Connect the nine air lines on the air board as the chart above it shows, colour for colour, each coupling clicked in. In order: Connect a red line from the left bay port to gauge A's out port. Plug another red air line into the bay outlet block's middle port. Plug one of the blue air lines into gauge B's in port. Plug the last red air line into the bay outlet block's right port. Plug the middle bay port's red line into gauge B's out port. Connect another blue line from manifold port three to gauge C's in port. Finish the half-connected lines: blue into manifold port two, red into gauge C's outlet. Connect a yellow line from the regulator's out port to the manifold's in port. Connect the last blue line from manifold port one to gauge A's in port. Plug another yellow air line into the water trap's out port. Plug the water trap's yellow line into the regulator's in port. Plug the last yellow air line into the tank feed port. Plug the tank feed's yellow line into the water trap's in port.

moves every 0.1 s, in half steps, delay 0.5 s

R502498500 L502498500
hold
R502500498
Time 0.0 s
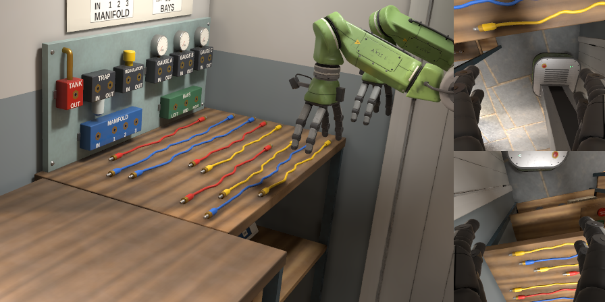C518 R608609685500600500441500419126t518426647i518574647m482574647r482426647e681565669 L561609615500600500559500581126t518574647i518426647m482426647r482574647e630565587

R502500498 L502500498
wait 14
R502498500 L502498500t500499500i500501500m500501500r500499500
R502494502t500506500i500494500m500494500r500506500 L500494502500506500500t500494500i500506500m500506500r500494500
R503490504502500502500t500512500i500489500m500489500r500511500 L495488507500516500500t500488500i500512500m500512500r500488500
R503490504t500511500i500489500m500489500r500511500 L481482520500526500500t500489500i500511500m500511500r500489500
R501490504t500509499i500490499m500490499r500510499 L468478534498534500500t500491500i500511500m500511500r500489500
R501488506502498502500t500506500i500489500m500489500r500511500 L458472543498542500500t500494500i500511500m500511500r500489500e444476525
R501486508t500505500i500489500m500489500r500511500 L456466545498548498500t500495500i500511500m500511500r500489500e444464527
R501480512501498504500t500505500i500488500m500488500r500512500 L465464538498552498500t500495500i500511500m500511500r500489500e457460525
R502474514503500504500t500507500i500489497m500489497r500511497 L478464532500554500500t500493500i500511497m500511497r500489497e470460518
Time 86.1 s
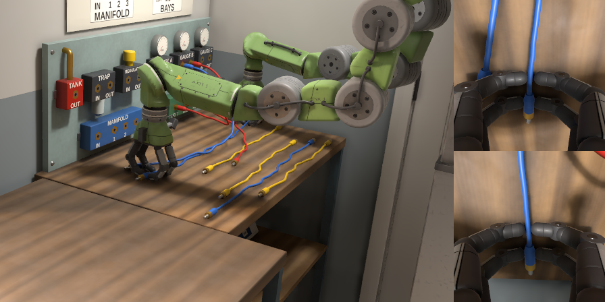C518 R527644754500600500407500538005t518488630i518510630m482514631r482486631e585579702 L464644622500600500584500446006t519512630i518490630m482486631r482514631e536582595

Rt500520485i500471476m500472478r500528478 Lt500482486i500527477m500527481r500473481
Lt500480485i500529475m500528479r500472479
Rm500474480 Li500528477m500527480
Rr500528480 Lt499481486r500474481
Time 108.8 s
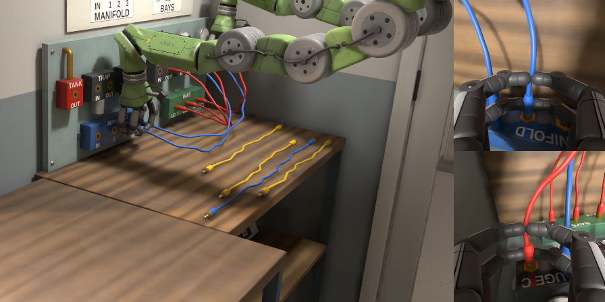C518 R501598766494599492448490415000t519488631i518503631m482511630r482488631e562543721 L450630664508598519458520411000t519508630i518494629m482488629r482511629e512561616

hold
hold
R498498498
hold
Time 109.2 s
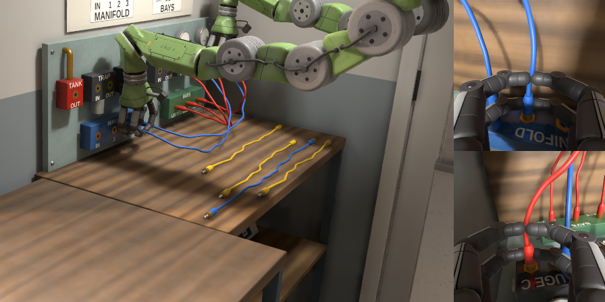C518 R501599766494599492448490415000t519488631i518503631m482511630r482487631e563546721 L450630664508598519458520411000t519508630i518494629m482488629r482511629e514565615

hold
Rt499520485i500471474 Lt499481486m500527480
R500498496t499514489i500479482m500479485r500524483 L500498498t499488491i500519485m500521487r500480487
Rt499502496i500499494m500495495r500508494 Lt500500498i500502496m500506497r500495497
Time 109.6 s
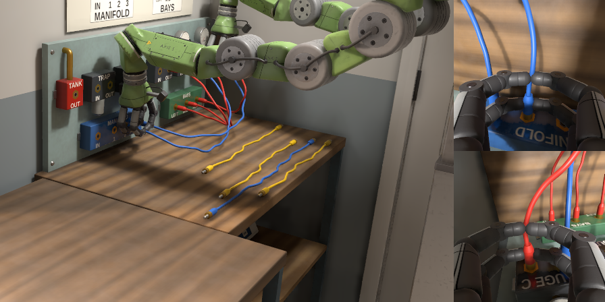C518 R501599766494599492448490415000t519489630i518503631m482511630r482487631e562545721 L450630664508598519458521411000t519508630i518494629m482488629r482511629e513564615

Rt499493499i500514499m500507500r500495499 Lt500509500i500489500m500495501r500507501
Rt499492501i500516500m500509501r500494499 Lt500510501i500486501m500493502r500509502
Rt500491503i500516502m500509502r500493500 L500498498t500510502i500487502m500493502r500509502
R504494497t500497501i500507501m500505501r500496500 L502494496t500504501i500494501m500496501r500505501
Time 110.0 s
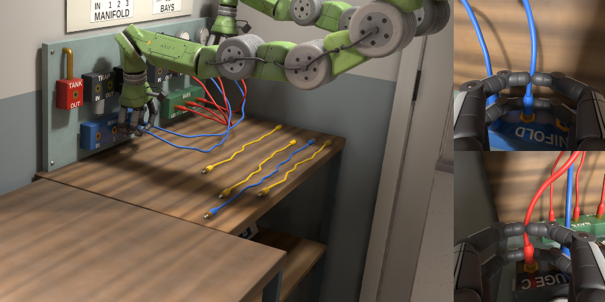C518 R501599766494599492448490415000t519489631i518503631m482511630r482487631e562545721 L450630664508598519458521411000t518509630i518494630m482488629r482511629e513564615

R507486495i500501501 L505488495t500501500i500499500m500499500r500501500
R517472492m500501500r500501500 L511478489t500499500r500499500
R528462487500504500500t500501500m500499500 L520470482500498500500
R541460481500514500500 L529464479500492500500t500499500
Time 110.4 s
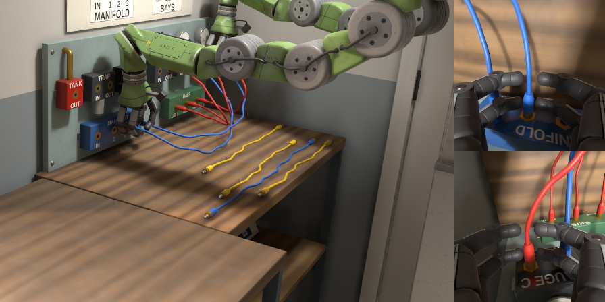C518 R500599767494599492448490415021t518481631i518518630m482518630r482482630e562545721 L449630665508598519458521411021t518519631i518482630m482482631r482519631e513564615

R552462472500524498500e533514478 L535464480498486500500e511506493
R563472463502542500500 L545470477496474500500
R568484458504556500500 L556476475496462501500
R572498453506566503500 L564486474494454501500
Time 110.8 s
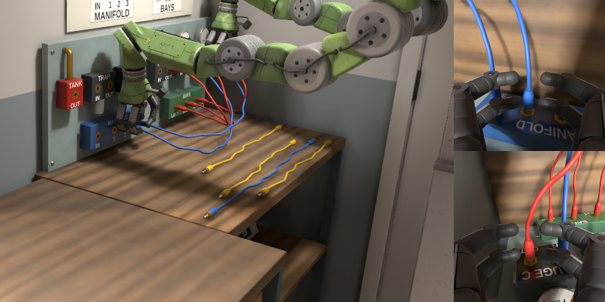C518 R502594766494599492447490416023t518481631i518520631m482520630r482481630e564545720 L451626663508598519459521411023t518520631i518480630m482480631r482520631e515565614

R572504453507570507500 L563490478492446499500
R572512453505572509500 L565498478492442497500e556520487
R570514454503572510500 L565502478492440497500e554518485
R568520454501572512500 L565508478491438495500
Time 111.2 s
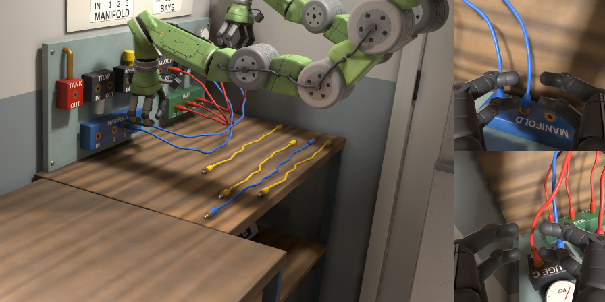C518 R514588759491600497425491434022t518481631i518519631m482519630r482481630e575550712 L460620658503598518476518405023t518519631i518480630m482480631r482519631e525570609

R566526456499570512500 L563510478491438495500
R561550461492562503500 L563516478493438495500
R553572466485552494500 L565522478493438493500e547514482
R541600475483542488500e514520488 L563528480493440493500e540526485
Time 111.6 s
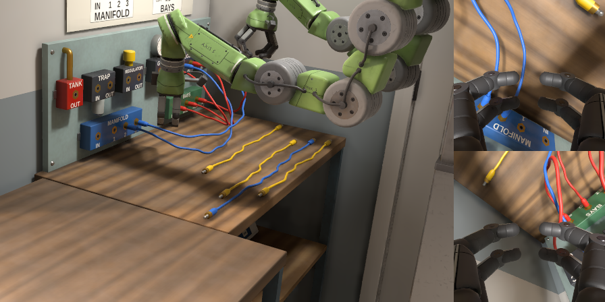C518 R529589749484598509403486480022t518481631i518519631m482519630r482481630e592560696 L473619653496599513518514403023t518519631i518480630m482480631r482519631e539575605

R530618482486532486500e511512491 L559530481495442493500e536528484
R522620487487522488500 L553532482495448493500e532526484
R515606490489514489500e506526497 L546532484497456494500e526520485
R509578493491508491500 L534526486499470494500e517516490
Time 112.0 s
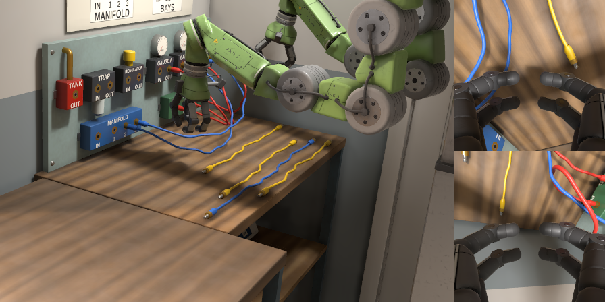C518 R542599741485598512405482526022t518481631i518519631m482519630r482481630e602575688 L487622648495600506560507420023t518519631i518480630m482480631r482519631e551577600

R502548496495502493500e498506504 L521516491499482496500e509510495
R502524498497500496500 L511510495498490498500
hold
hold
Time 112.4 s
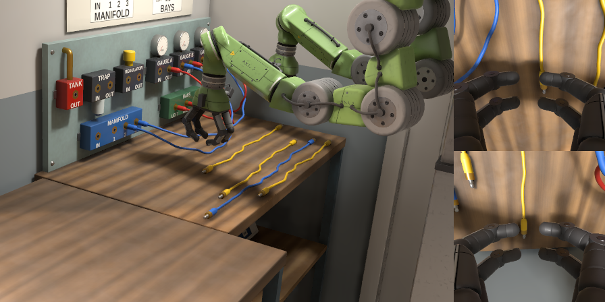C518 R547622738495600504410494543022t518481631i518519631m482519630r482481630e605579685 L497628645497600501584503446023t518519631i518480630m482480631r482519631e557582597

R502498498
hold
Re493552505
L500500498
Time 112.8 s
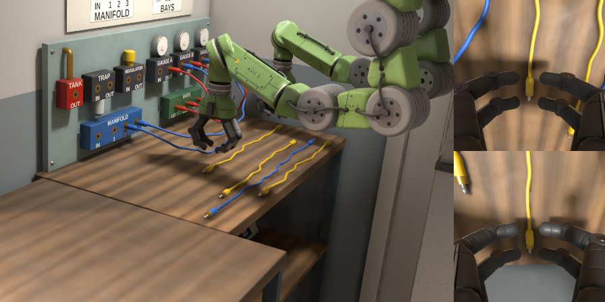C518 R547631737500600500411500545022t518481631i518519631m482519630r482481630e604580686 L501631643500600500590500457023t518519631i518480630m482480631r482519631e560585595

R498498500
Re491550507 L500500500
hold
R502500498
hold
R504504499 L502504496
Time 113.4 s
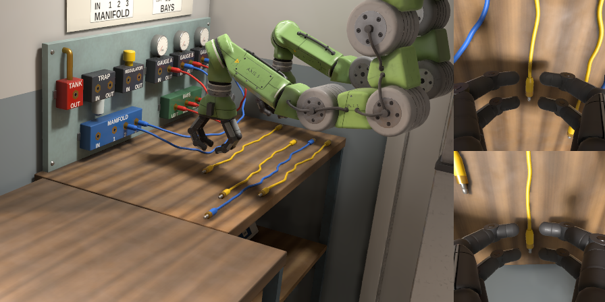C518 R547631737500600500411500545022t518481631i518519631m482519630r482481630e604580686 L501631643500600500590500457023t518519631i518480630m482480631r482519631e560585596

R504514499 L502514496
R504528500 L502526496
R504540502 L502538496
R504544500 L502544496
R504540499 L502540496
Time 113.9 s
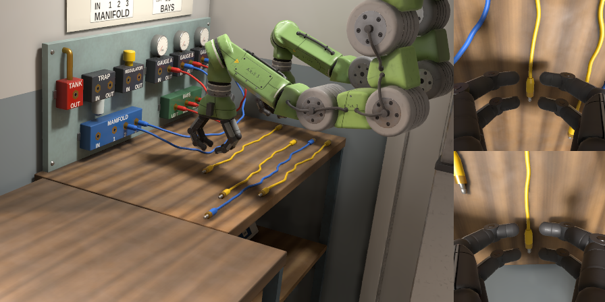C518 R547631738500600500411500545022t518481631i518519631m482519630r482481630e604580686 L501631643500600500590500457023t518519631i518480630m482480631r482519631e560585596

R502530498 L500530498
R502520498 L502520498
R502512498 L502512498
hold
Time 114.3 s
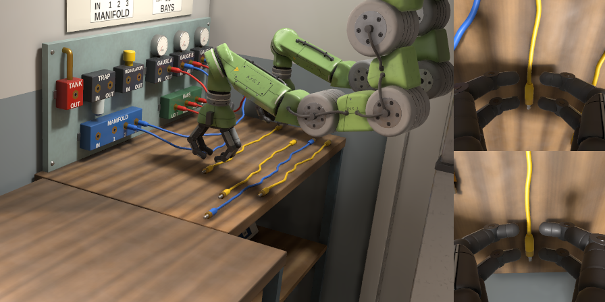C518 R548640738500600500411500545022t518481631i518519631m482519630r482481630e604584686 L501639643500600500590500457023t518519631i518480630m482480631r482519631e560589595

R502504498500500500500
Lm500501500
hold
Rt500504500i500495500m500495500r500504500 Lt500496500i500505500m500505500r500495500
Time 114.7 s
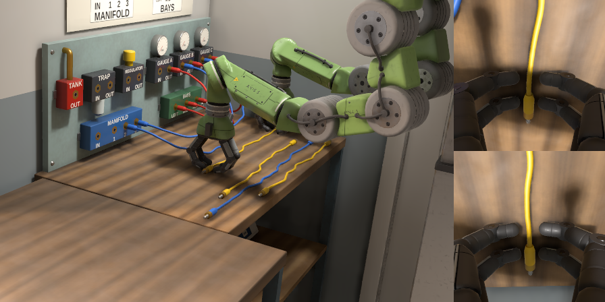C518 R548644738500600500411500545022t518481630i518519630m482519630r482481630e605587686 L501644643500600500590500457023t518519631i518480630m482480631r482519631e561591595

hold
Ri500495500r500504500 Lt500496500i500505500m500505500r500495500
Rt500503500i500495500m500496500r500504500 Lt500497500i500505500m500505500r500495500
Rm500496501r500504501 Li500505500m500505500r500495500
Rt500503501i500496501m500500501r500499501 Lt500497500i500505500m500499500r500501500
Rt500503500i500496500m500501500 Lt500497500i500505500m500499500r500501500
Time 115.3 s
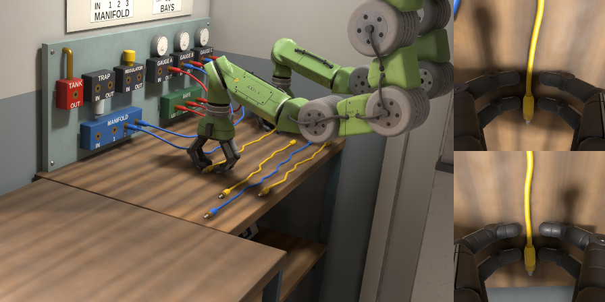C518 R548644738499600500411499545018t518483630i518517630m482517630r482483630e605587686 L501644643500600500590500457018t518517630i518483630m482483630r482517630e561591595

Rt500504500i500495500 Lt500496500i500505500
Rt500504500i500495500 Lt500496500i500505500
Ri500495500 Lt500496500i500505500
Rt500499500i500499500 Lt500500499i500501500m500501500r500499500
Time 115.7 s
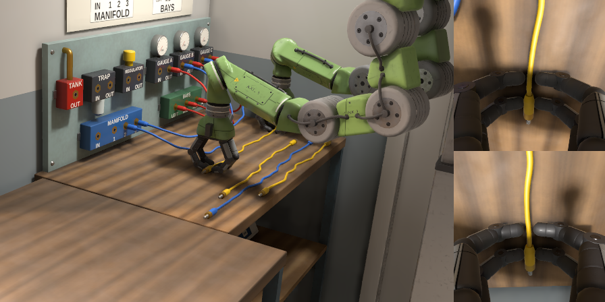C518 R548644738500600500411499545009t518487630i518512630m482514631r482486631e605587686 L501644643499600500590501457008t518513630i518489630m482486631r482513631e561591595

Rt500507495i500488492m500488494r500512493 Lt500493495i500513492m500513493r500487493
Rt500514489i500478483m500477485r500523485 Lt500485488i500523482m500523484r500477484
Rt500520485i500471476m500472478r500529478 Lt500480484i500529475m500529477r500471477
Rm500474480r500527480 Lt500481486m500527479r500473479
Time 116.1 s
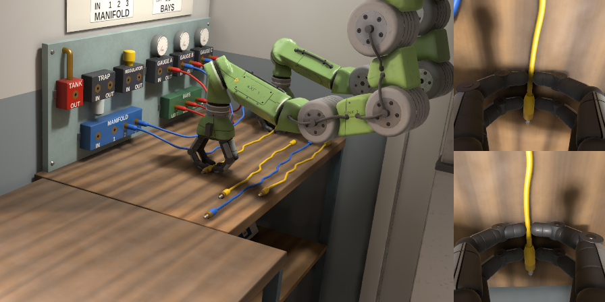C518 R548644738499600500411499545003t518490631i518509631m482515630r482485631e605587686 L501644643499600500590501457003t518510631i518491631m482485631r482515631e561591595

Rt500518487i500473478 Li500527478r500474481
Rr500528480 Lr500474481
hold
Rm500475482
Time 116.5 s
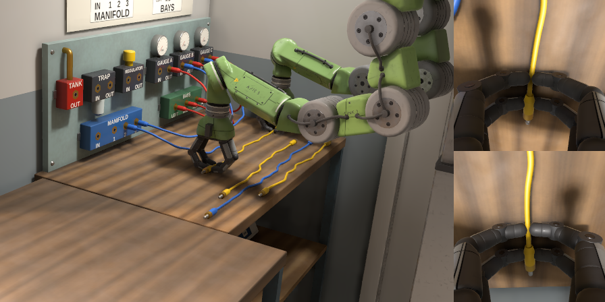C518 R548645738500600500411500545001t518491629i518508629m482512629r482487629e605587686 L501645643500600500590500457001t518510630i518493630m482488629r482512629e561591594

R502496498 L500496498
R502488498 L500490498
R502470498 L500480498500502500500
R502450498e496488503 L500472498t500481486
R500430498505500507500e502496498 L498464498500504500500i500527477
R499410496514498516500 L494458497500506500500
R497392492518496520500 L487452494500512500500
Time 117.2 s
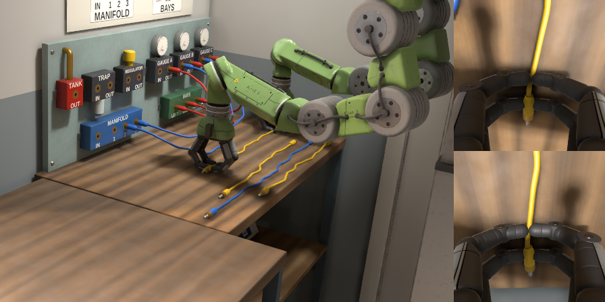C518 R548645738500600500411500545000t518492629i518507629m482511628r482487629e605587686 L501644643500600500590500457000t518509629i518494629m482488629r482511628e561591594

R494380487516496520500 L481452492498520498500
R488378482514492518500 L469456488498528498500
R480384479514488516500 L455464486498536498500
R467398472512482514500 L447472485496544498500
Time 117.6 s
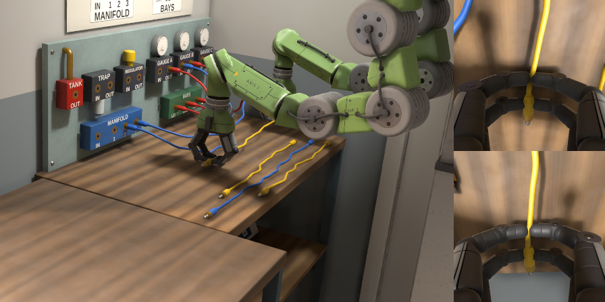C518 R548633738496600503411495545000t518492629i518507629m482511628r482487629e607585683 L500638643500600500589500455000t518509629i518494629m482488629r482511628e560587595

R455418460509472511500 L444478481496548498500
R440442446505462509500 L444482477496548498500
R424464430501454506500 L444484479498550500500
R413480421500448504500 L446486483498550500500e456484511
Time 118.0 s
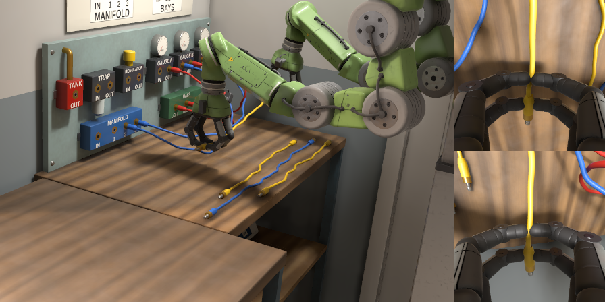C518 R545607735481597515411476538000t518492629i518507629m482511628r482487629e608582681 L495628642501600500580499441000t518509629i518494629m482488629r482511628e554582598

R408488416498444504500 L443486485498550500500e456478511
R406490416496442503500 L445490485498550500500m500528480r500473481
R405490418494442501500 L445496487496550501500
R405490418494442503500i500473479e423482507 L445500487496548501500e477500509
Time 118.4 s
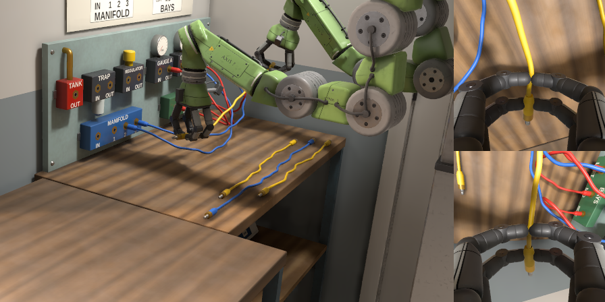C518 R535593727471594517407468519000t518492629i518507629m482511628r482487629e604580681 L484623639503600497559496419000t518509629i518494629m482488629r482511628e546579601

R406492416492440503500 L447506485498548502500
R406498416489440505500 L447512485498548502500
R406502416487442506500m500474482 L447516487498548502500r500473480
R409516418487446510500 L451522490498544504500
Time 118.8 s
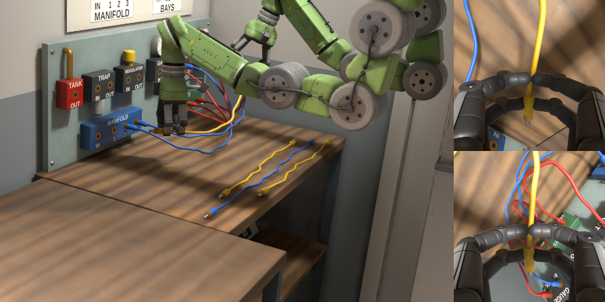C518 R512590707466594500408467477000t518492629i518507628m482511628r482487629e589575682 L470621636502600494520494402000t518509630i518494629m482488629r482511628e534576604

R411526422486448512500t501518486 L457524493498536504500
R420532434488454513500m500474481 L466522496498528504500
R432528447488462513500t500519485 L472516499500518502500
R448524467491474509500i500472478 L480512502500512502500
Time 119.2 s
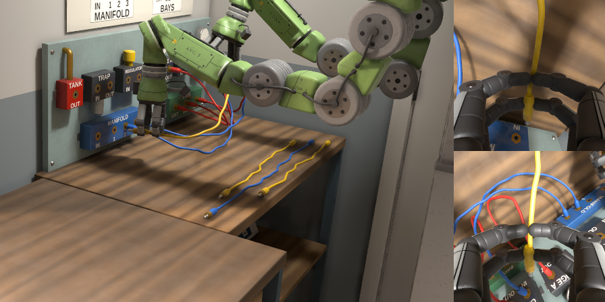C518 R491590689470593480427464443000t518492629i518507628m482511628r482487629e572570682 L458623633500600491484492402000t518509630i518494629m482488629r482511629e526576605

R463514487495486505500 L485506504
R478506497 L491502505500504502500
R488502502500500504500 L495500505
R496500503 L500500504
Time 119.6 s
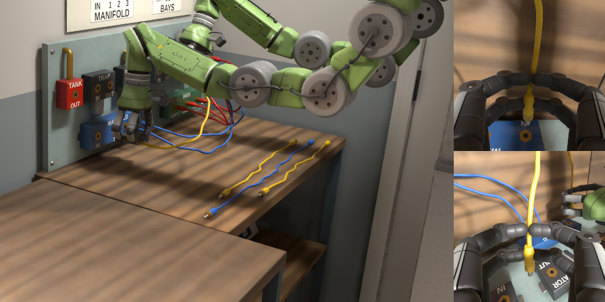C518 R472596674475589461454454424000t519491630i518507629m482511628r482487629e558567682 L448628632497599490459490409000t518509630i518494629m482488629r482511629e520577606

hold
hold
hold
hold
